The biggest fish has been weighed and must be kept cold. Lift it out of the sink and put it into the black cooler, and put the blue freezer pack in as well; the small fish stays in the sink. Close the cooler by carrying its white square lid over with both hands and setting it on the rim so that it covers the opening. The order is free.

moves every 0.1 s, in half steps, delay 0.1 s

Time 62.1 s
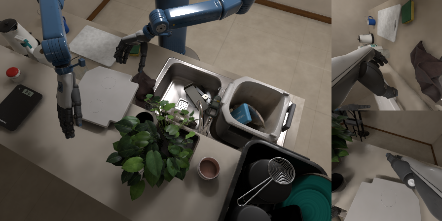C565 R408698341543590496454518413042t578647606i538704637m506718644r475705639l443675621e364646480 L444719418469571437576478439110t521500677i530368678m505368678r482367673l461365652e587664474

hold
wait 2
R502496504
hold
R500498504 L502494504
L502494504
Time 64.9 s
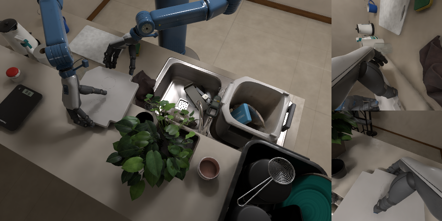C565 R409710348543590501466517407136t522484675i530646678m506649678r482650673l460648645e361647485 L430721413478570432584478450110t521500677i530368678m505368678r482367673l461365652e571664474

R507498515l500498501 L499498490
R507500515 L499498488t496497500m500501500
R508500517m500496501r500496501 L497498486t496493500i500502500
R510502519i500497501m500494501r500495501l499499501 L496498483t495492500i500503500m500502499
R510504517r500493502 L498498484t494494500
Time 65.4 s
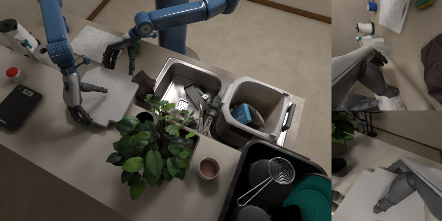C565 R409709350543590500467516407136t521484675i530652676m506654677r482654671l460650644e360646487 L429721412478570432584478451109t528499677i530369678m505368678r485366673l461365652e569664474

Ri500494502m500491501r500491502l499496503 Lt492497500
Ri499493503m500489502r500490503l500493504 Lt492500500i500499500m500499500
Ri499492503m500488502r500489503l500492505 Lt491501500
Ri499491503m500488502r500489503l499493504 Lt491502500i500498500
R513498515i500490503m500487502r500488504l499493504 L499490488e484494500
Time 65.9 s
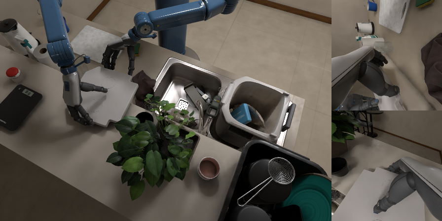C565 R409709350542591499467515407136t521484675i530653675m506654677r482655671l460651644e359646487 L429721411478570432584478450104t530495677i530370678m505369677r485364672l461365652e568664474

R513486515i500490503m500486502r500487504l499491505 L501476490t491502500e486488499
R512474517i500490503m500486502r501487503 L503462490
R512468517i500490503m500486502r501487503l500491505 L505454492t489503500
R514468518m500486502l500491505 L505454492
R515470516m500486502r501488503 L503458492
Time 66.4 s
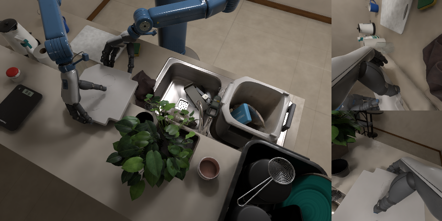C565 R409704350542591500467515407136t521484675i530649676m505651677r482651672l460648645e359645488 L429716412478570432584478450105t532495677i530369678m506369677r486364672l461365652e570660473

R513478515l500493504 L503470488t489503500
R511490513r501489502
hold
hold
Rl499495502
